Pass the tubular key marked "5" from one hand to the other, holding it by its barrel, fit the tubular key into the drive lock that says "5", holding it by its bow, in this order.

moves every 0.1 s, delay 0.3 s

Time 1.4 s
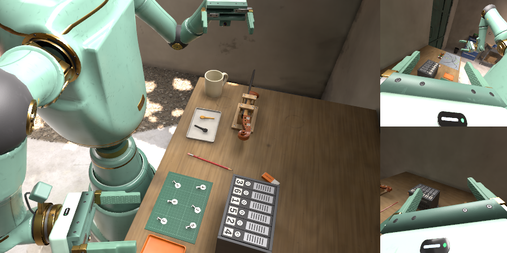C547 R479622314599507508510464407110e450549308 L527598432498507400400498502110e491650513

hold
R502509505501500503500 L501504494501500503500
R506522512502499506496 L503512485503500507496
R511534520503498510500 L505520474505500511500
R514541526503498514485 L506526467506500514485
R515543531504498516500 L506529463506499515500
R515543534504498517485 L507530462507499516486e503503475
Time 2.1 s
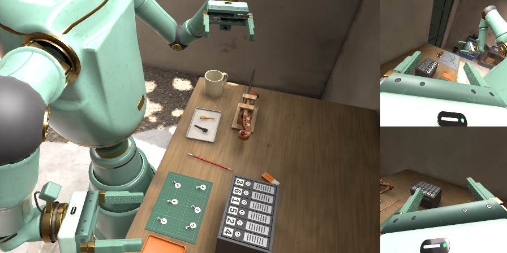C547 R480626316599511509512466407106e453552308 L528600429497509400400494502106e491650512

R514542535504498517500 L507531462507500517500e504502473
R514542534504498517487 L506531462507500517486e504501473
R513540529504498515500e570545568 L505528465507499515500e503501485
R511536524503498513500e569556588 L505522471506499512500e504498480
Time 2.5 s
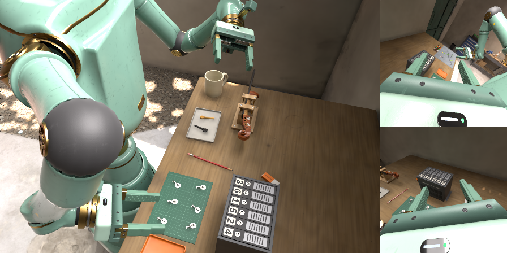C547 R488646330593533513522476405076e470564312 L531614412494518402405469500077e493651503

R510533523503498511488e548553587 L505519477505499510489e502499479
R510536520503498510500 L504519476505500511500e502498479
R510544518503498511500 L503521472505500512500
R510549517503499511500e503547571 L504521472505499512500
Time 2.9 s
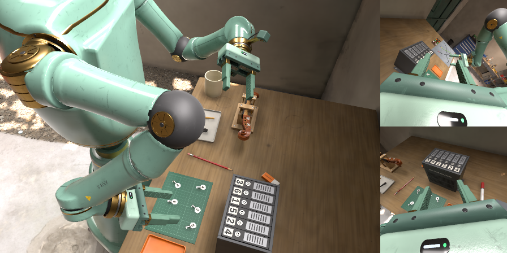C547 R493662342584551518529487405052e496582337 L533625398490525404413451496052e495651494

R511550516503499510500e496538552 L504520475505499511500
R510551512502499509500e493530530 L503518477505499510500
R509552507501500507500 L503517478504500509497
R507545503 L503513482503500507497
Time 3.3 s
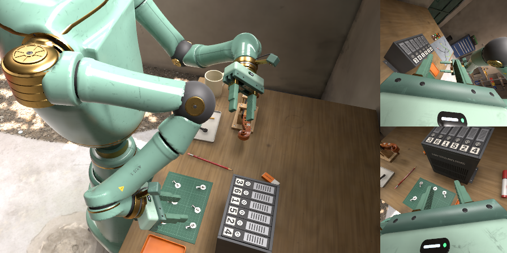C547 R496682350574563523533497405051e504603368 L535634387485530406423437492052e496650484

R505535501 L502510487503499505497
R503521500499500501500 L501505493502499503500
R501509500 L500502497
hold
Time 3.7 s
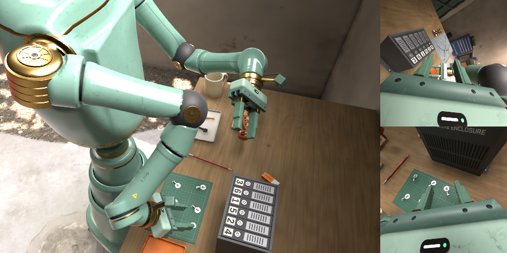C547 R500703353569568525533502406051e500615376 L536641378481533408431428489049e497647477

R500500500
hold
hold
hold
hold
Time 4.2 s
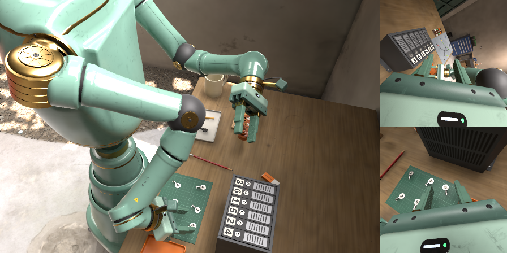C547 R500707353569568525533501406051e499618375 L536642377481534408432427487049e498647475

R501507500500500500483e497506504
R502514500500501501477e495510504
R502517501e495511502
R502515501e495510500
R500511500
R500507500
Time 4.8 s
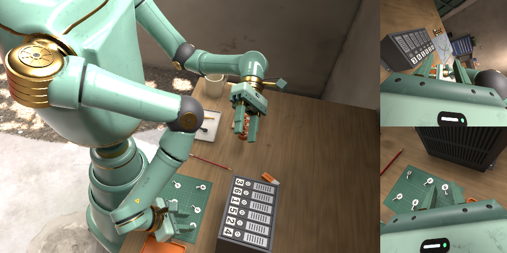C547 R501710353568569525533501406028e498620376 L536642377481534408432427487049e498647475

hold
hold
R499500500
R499500500500500500471
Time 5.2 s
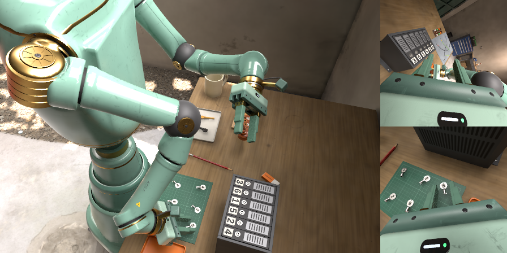C547 R501715353568569524532501405028e497623376 L536642377481534408432428487049e498647475

hold
hold
hold
hold
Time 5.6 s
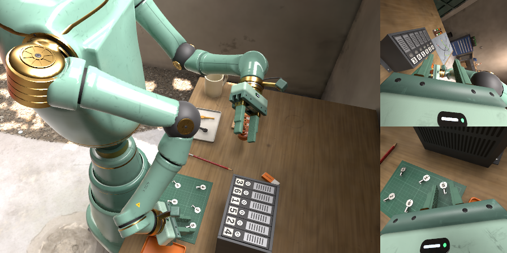C547 R501715353568569524532501405014e497623376 L536642377481534408432427487049e498647475

hold
R499490500501500499500 L500501497500501502500
R499478499502500498500 L500503493501501503500
R501464498504499495500 L500504489501502505500
R505453497507498491500 L499505486501502506495
R510447496508497489500 L499506485501502506500
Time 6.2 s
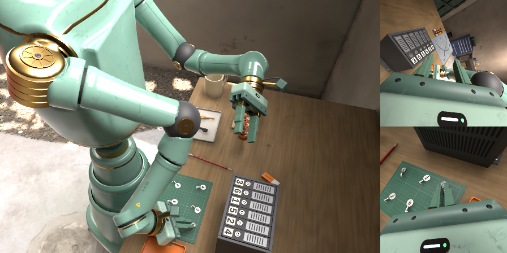C547 R501714353569569524532502405006e497623376 L536642377480534408433427488049e498646475

R515447495509497489500 L499506485501502506490
R519448496509497489500 L500506486501503506500
R522448495508497489500 L500506486501503506495
R525449494508498489500 L500506486502502506500
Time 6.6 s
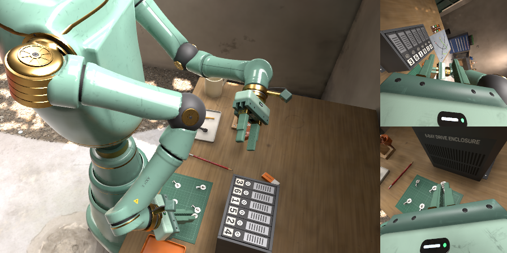C547 R503696352574559531534506406006e500616375 L536644371475533409439422488044e499643470

R528450495509498488500 L500506485502502506496
R531453495510497488500 L500506484501502507500
R533457494510496488500 L501507483501503507500
R530467494509497489500 L500506484501502506500
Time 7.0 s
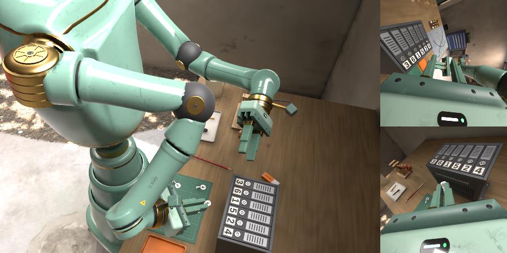C547 R512674350581543539539511408006e504601368 L536647365468532411446417489034e502638463

R523479496507498491500 L500504488501501505500
R513489498504499494500 L500503494501501503500
R505495499
L500500500
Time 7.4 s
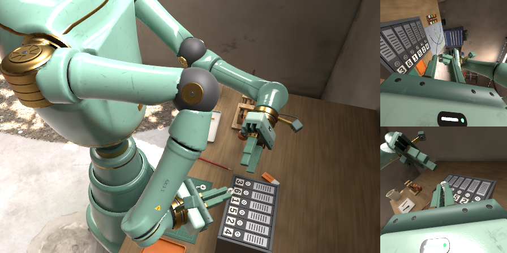C547 R525657348585523548545516412006e504587360 L536650358461530413454412490030e504629455

hold
hold
hold
R499499501 L499499500
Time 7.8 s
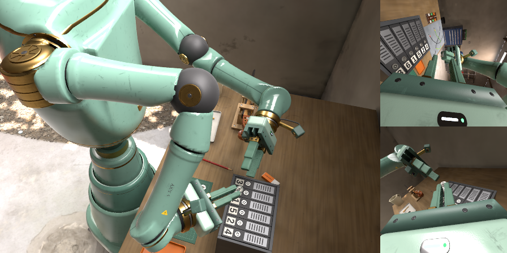C547 R529654347585517549546517413006e504586358 L536651356460530413456411490030e505625452

Re500498498 Le499507500
R500498500e500498497 Le500511501
Re501499497 Le501515502
Re501499498 L500498500e502516503
Re501500498 Le502519504
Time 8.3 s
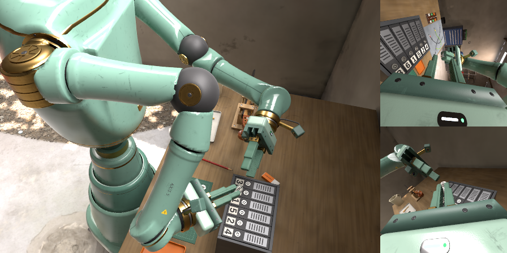C547 R529654347586517549546517413006e504586357 L536651356460530413456411490030e505626452

Re501499497 Le503520504
Re501499497 Le504522503
R499499500e501499498 Le504523503
Re501500498 Le505523502
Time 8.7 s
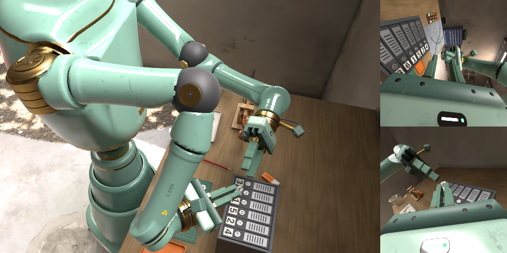C547 R529654347586517549546517413006e504586357 L536650356460530413456411490030e505632453

Re500500499 Le506522502
Re500500499 Le506522501
Re499500499 Le507522501
Re499500500 Le507521500
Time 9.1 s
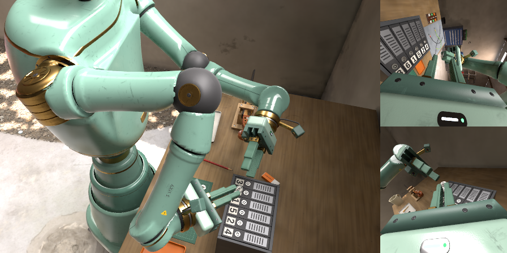C547 R529654347585517549546517413006e505585356 L536651356460530413456411489030e507642454

Re499501501 L499499501e507520500
Re499501501 Le507519499
R499499500e499502501 Le508518499
Re498502502 Le508517498
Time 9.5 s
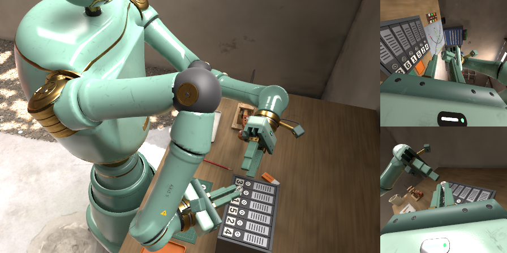C547 R529654347585517549546517413006e504585357 L536651356460530413456411489030e510651455

R500500500e498502502 L499500500e508517498
Re498502502 L499500500e508517498
Re498502503 Le508514498
Re498502502 Le506511498
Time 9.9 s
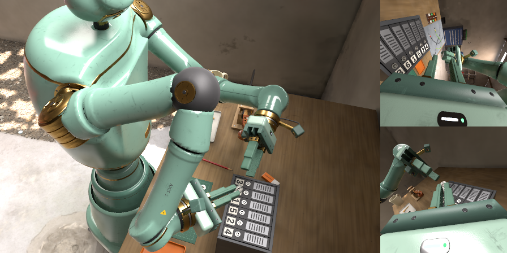C547 R529654347585517549547517413006e504586358 L536650356460530413456411489030e513659454

Re499502501 Le504507498
R499501500 L499501500
Re500502500 Le502504499
hold
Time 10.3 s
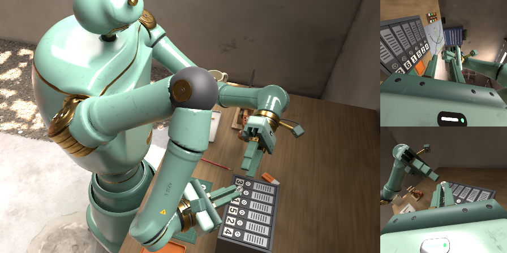C547 R529654347585517549547517413006e503587359 L536651356460530413456411489030e516665454

hold
hold
hold
hold
